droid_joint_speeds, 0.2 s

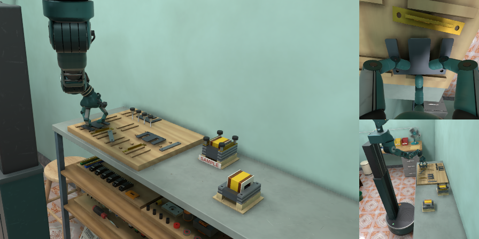R joints -67 47 38 -40 -82 -92, 354 469 32, 0 0 -100, -96 27 0, 37, tips 0 -29 136, 26 15 136, -18 10 137. Torso joints 744. Base. Camera -315 -943 665, 61 71 -36, 77 -64 5

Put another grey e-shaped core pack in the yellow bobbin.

[0.00, 0.00, 0.00, 0.00, 0.00, 0.00, 0.78, 0.000, 0.000, 0.000, 0.000, 0.000, 0.000, 0.012, -0.007, -0.001, 0.000, 0.000, 0.000, 0.00]
